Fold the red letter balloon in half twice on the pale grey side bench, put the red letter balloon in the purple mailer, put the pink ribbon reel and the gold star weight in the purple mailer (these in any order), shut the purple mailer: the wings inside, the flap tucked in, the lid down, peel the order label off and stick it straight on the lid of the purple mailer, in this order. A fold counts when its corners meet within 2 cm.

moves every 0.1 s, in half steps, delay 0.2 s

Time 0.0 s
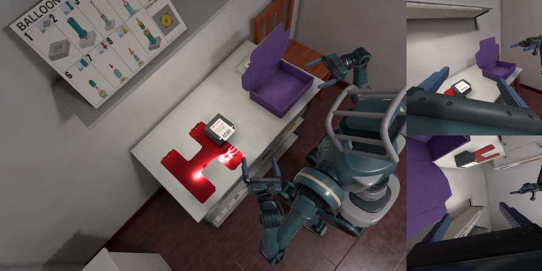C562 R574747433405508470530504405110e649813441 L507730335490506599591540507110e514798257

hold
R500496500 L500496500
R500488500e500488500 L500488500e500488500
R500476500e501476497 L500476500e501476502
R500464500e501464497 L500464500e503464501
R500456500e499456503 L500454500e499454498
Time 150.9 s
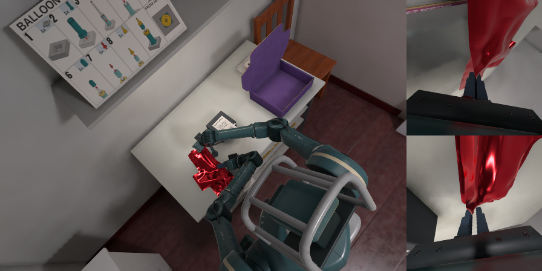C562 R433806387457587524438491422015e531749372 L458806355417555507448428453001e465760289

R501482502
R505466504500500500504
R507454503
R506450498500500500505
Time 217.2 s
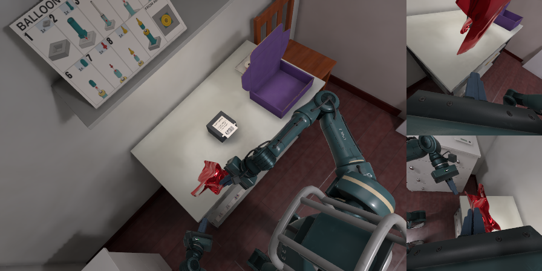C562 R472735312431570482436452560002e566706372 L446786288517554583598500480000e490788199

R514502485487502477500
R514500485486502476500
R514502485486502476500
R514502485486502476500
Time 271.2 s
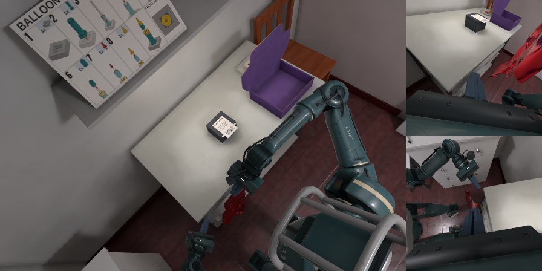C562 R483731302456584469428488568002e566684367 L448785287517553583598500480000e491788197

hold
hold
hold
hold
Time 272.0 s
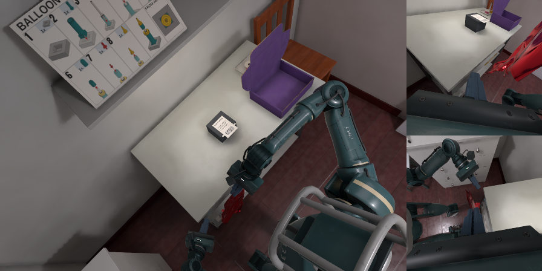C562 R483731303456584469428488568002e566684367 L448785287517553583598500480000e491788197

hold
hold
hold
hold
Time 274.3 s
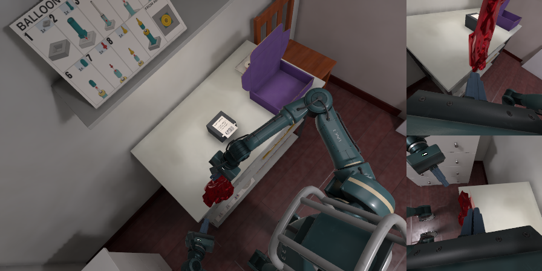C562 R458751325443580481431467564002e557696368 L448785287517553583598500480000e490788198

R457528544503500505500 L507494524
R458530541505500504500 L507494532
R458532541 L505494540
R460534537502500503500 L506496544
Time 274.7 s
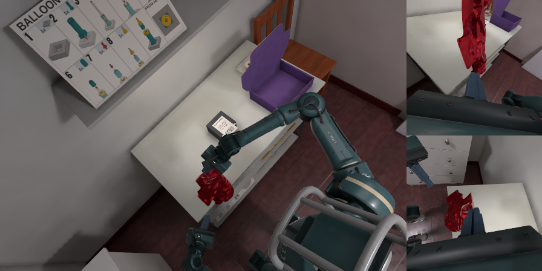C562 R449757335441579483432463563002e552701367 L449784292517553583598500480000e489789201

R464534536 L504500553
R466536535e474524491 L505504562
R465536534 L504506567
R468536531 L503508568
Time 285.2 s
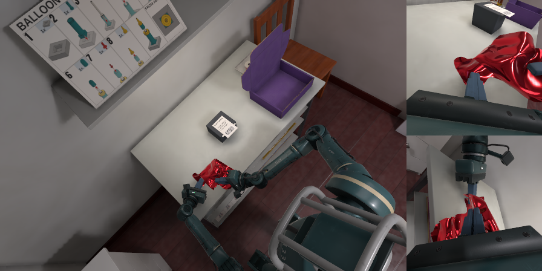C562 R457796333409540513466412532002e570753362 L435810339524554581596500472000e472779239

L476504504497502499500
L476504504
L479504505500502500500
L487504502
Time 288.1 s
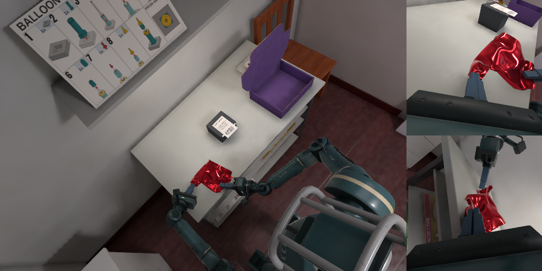C562 R461809330405526517478405521002e575765353 L425806332525556579595499470000e466776236

L501456530488500503500
L513478544488502503500
L520500551488500503500
L521518541492500503500
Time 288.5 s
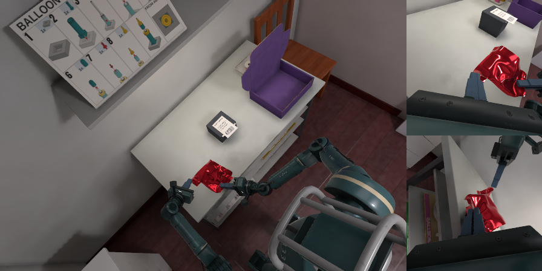C562 R461809330405526517478405521002e575765353 L425797338523564573595500470000e462772242

L516530523497500502500
L511536509498500501500
L508538504
L504534499
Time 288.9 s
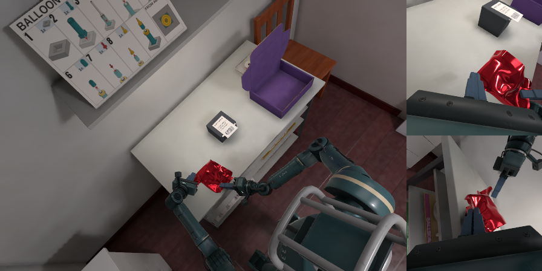C562 R461809330405526517478405521002e575765353 L429802344523567571595500470000e464770247

L503532498
L502528499
L502526499
L500518500
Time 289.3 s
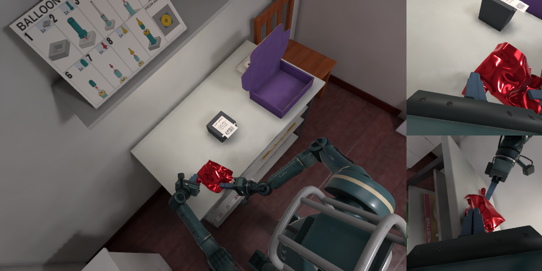C562 R461809330405526517478405521002e575765353 L430809344523567571595500470000e465771247

hold
hold
hold
hold
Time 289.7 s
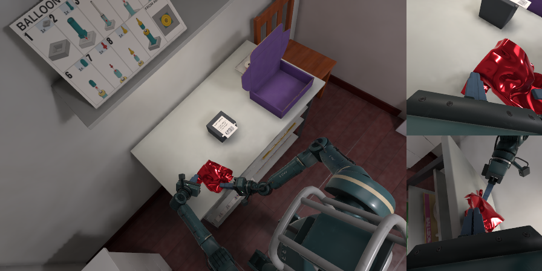C562 R461809330405526517478405521002e575765353 L430810344523567571595500470000e465771247

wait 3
L502484496
L507462496498498501510e495504486
L514444503498496501500e499506488
L526440509497492499528
L538438517497486499500
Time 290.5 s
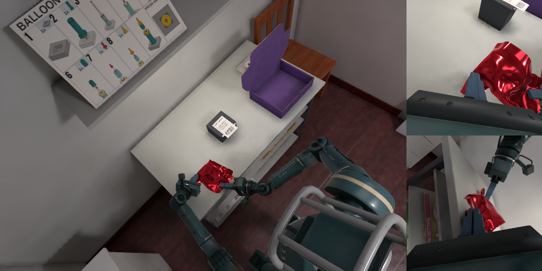C562 R461809330405526517478405521002e575765353 L431805344521567571596500471003e465772245

L546442525496480501514
L554462533497476499500
R498500501 L556484540500476500500
R498498501 L544510533500482500500
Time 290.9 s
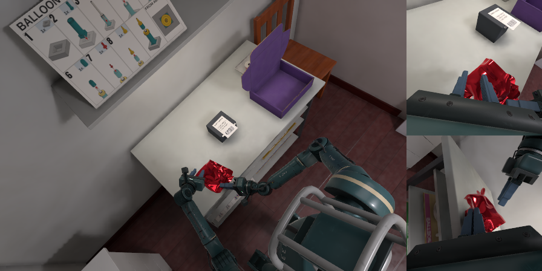C562 R461809330405526517478405521002e575765353 L439793348513569571598500482030e471774247

R500496500 L525526522500490500500
R500494500 L508540512500496500500
R500492500 L500542507500498500500
R500490500 L498540504
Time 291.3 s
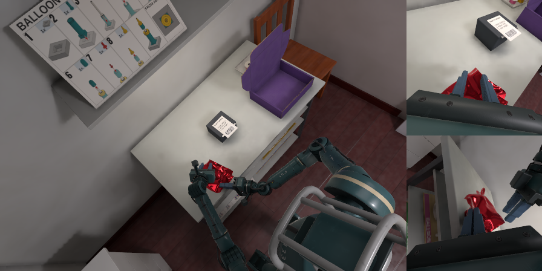C562 R461808330405526517478405521002e575765353 L446796354505570572600500494030e477776250

R500490500 L498538504
R500488500 L498538504
R500488500 L498536504
L498524501
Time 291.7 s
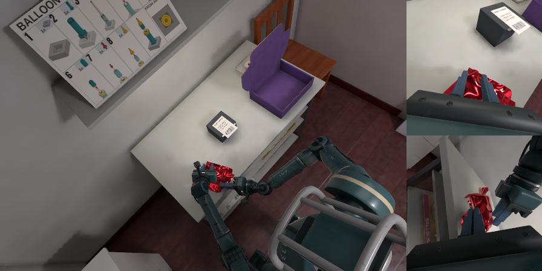C562 R461806330405526517478405521002e575764354 L446804355504569572600500494030e478776250

hold
hold
hold
hold
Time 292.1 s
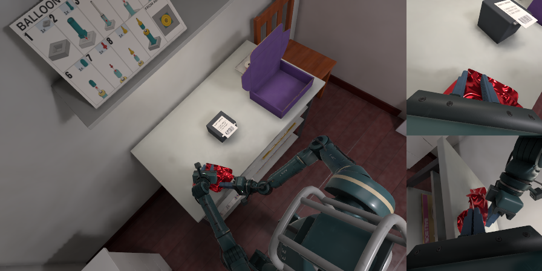C562 R461805330405526517478405521002e575764354 L446808356504569572600500494030e478776250

hold
hold
L500486500498504501497
L503472501496508501495e482490502
L507454500496512501500
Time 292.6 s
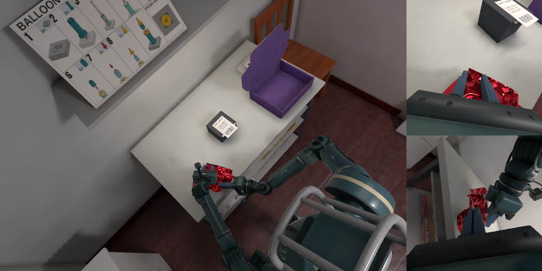C562 R461805330405526517478405521002e575764354 L446807355505570571600500493030e478776250

L512448499494518502491
L520456501491530504500
L526472502487538506493
L530482501486544505500
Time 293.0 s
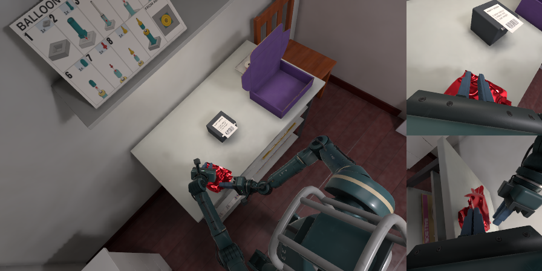C562 R461805330405526517478405521002e575764354 L448798356513573567598501479016e473772253

L536488503485546506491
L537492501486548507500
L537496501486548507500
L540506499487548509500
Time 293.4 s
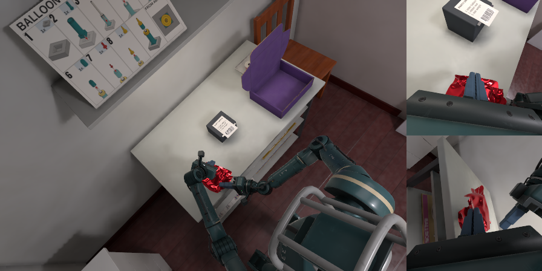C562 R461805330405526517478405521002e575764354 L455795356530581551586501448000e468763260

L545516499489548512500
L547524497489546512500
L545526496489544512500
L537522497491538511500
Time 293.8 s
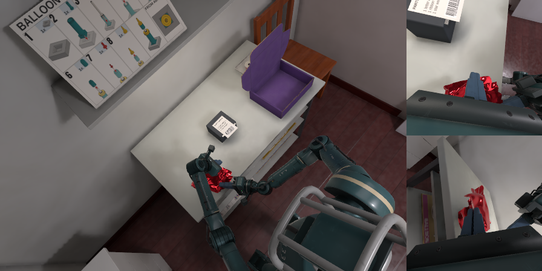C562 R461805330405526517478405521002e575764354 L465797356538587531563501422000e469754268

L526516499494528509500
L514506500496514505500
L504502499
hold
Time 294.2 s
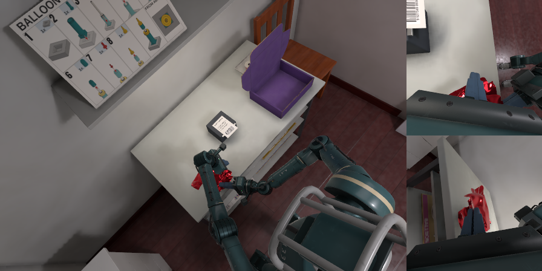C562 R461805330405526517478405521002e575764354 L471801355538591519545500411000e472749273

hold
L487482499503490498500
L473462496506478494500
R500498500 L454450485507468488500
R502496499499500498500 L442448474512460485500
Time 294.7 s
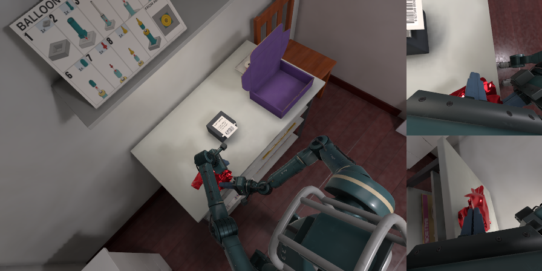C562 R461805330405526517478405521002e575764354 L469798355538590521549500413000e470751271

R502494499498500497500 L427458460517456482500e462558426
R503492498498500497500 L424472448520458479500
R503488498497500495500 L421482440521460478500
R502482496494500494500 L424488438521462481500
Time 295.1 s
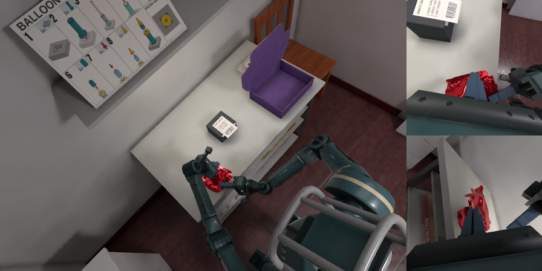C562 R461804330405528516476405522002e575763355 L456789349538583541572501431000e463762257

R502472496492500491500 L431500433520466484500
R505462497489500488500 L435512426522470485500
R502454499484500484500 L443518427521474488500
R497452502480500482500 L454518435518478490500
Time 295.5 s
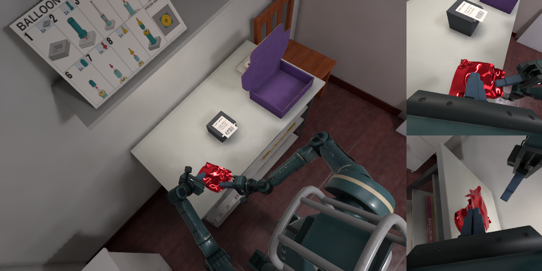C562 R462799329407533515471408527002e574757359 L441787335534570563588500452000e464774240

R487448509479500476500 L470518453513486494500
R480442516475500474500 L485520467509492496500
R471446522474500472500e456402532 L493516478506496498500
R467456527475500474500e455402523 L495510486503496498500
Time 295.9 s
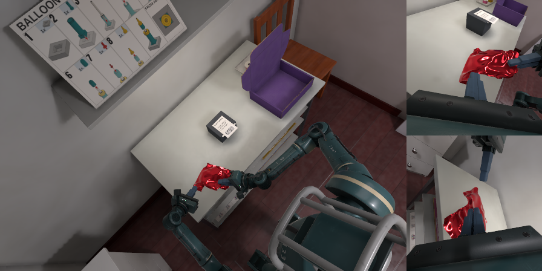C562 R460788330413549509458418539002e569743366 L432791322528560575594500465000e468780229

R459460532475500474500e454406514 L498506494502498499500
R455466537475500474500
R453474537476500475500 L503504501
R453484537478502479500 L504508499
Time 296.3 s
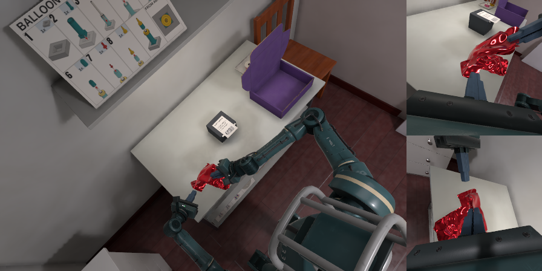C562 R453779336424565499444436552002e559723369 L432793320527557577594500467000e469781227

R451490538479502480500 L507514500502500499500
R453496537480500482500 L507514500
R460498530485500486500 L506512501
R475500520490500490500 L503510501
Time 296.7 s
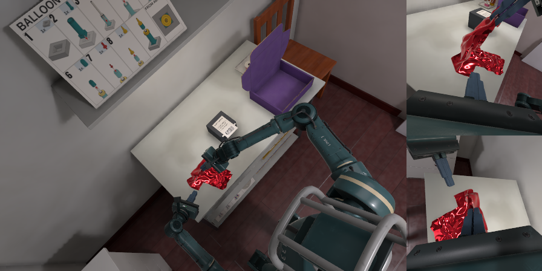C562 R442776345436576489435454561002e548717366 L433795320527557578594500467000e471782226

R487500509494500494500
R495500503 L502502499
hold
L500500500502500499500
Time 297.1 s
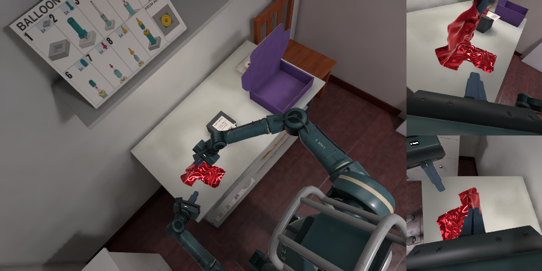C562 R437776348441579483433463564002e543719364 L433797320528557578594500467000e471782226

hold
hold
hold
hold
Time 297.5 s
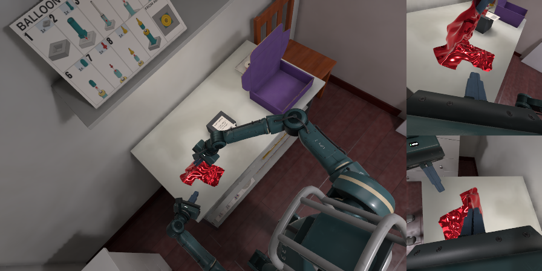C562 R437776349440579483433462564002e543719364 L433797320528556578594499467000e471782226

L505502514
L509506530
L513510551500498500500
L517514564500496500500
L518514570501494502500
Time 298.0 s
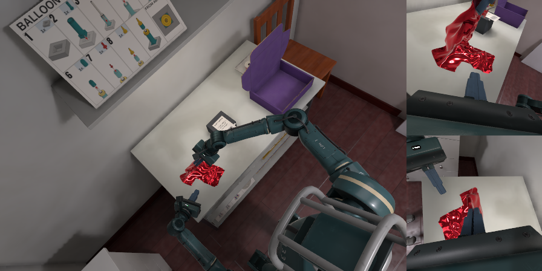C562 R437776349440579483433462564002e544719364 L434798324528556578594499467000e472781230

L518518565
L516522556
L514528549
L512530535
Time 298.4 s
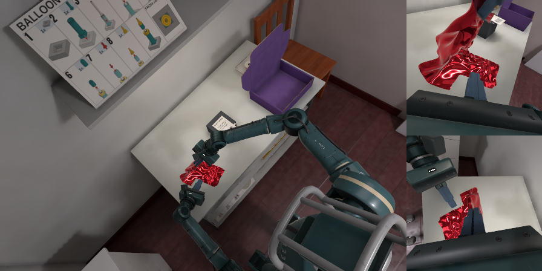C562 R437776349440579483433462564002e544719364 L438801338525556579595500469000e473779239

L511532527
L505532514
R502502499 L505530504
R509502499501500502500 L513518491500504500500
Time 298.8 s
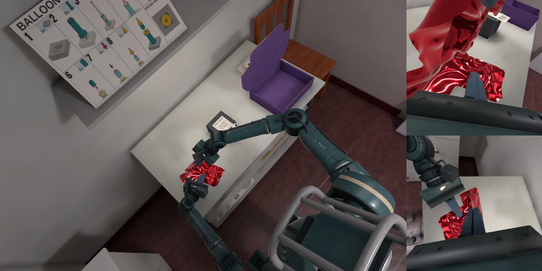C562 R437776349440579483433462564002e544719364 L441808345525556579595500469000e474778244

R517504496505500504500 L524508482500510500500
R519504497505500504500 L529504475497514499500
R521506495503500505500 L531504474497516499500
R522506497503500505500 L531504474498514501500
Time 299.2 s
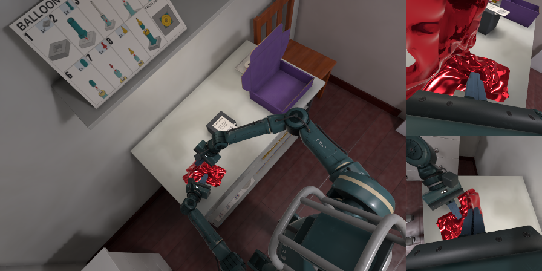C562 R439776348439578485433460563002e546718365 L444810343529555578594500465000e476779242

R521506495 L530504477500514500500
R512502497501500502500e511490505 L520504484499510498500
hold
hold
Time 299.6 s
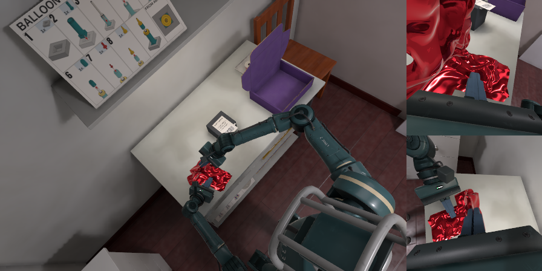C562 R444777347437576487435457562002e551717367 L450810339536555575590500456000e477781239

hold
hold
hold
R508506494506500506500
R520512487512500511500
